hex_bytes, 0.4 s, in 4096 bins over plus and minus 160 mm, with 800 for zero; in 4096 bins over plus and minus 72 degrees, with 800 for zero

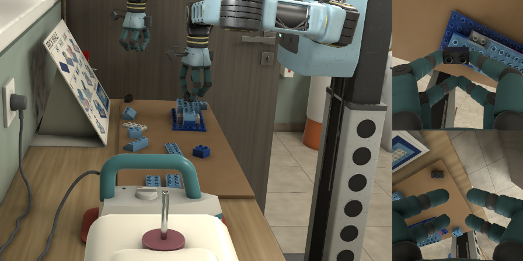R -178 346 1815, 0 100 0, 34 0 94, 18, tips 19 -17 109, 19 17 109, -19 17 109, -19 -17 109. L 20 397 1534, 1 100 -1, -45 1 89, 25, tips 19 18 130, 19 -22 131, -19 -5 126, -19 5 126. Base. Camera 506, 2 31 95, 100 -6 0

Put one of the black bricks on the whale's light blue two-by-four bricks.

80480A802800800800D6A800800800800800800800800800800800800794B368E08018039D4EA1800800800800800800800800800800800800800800800
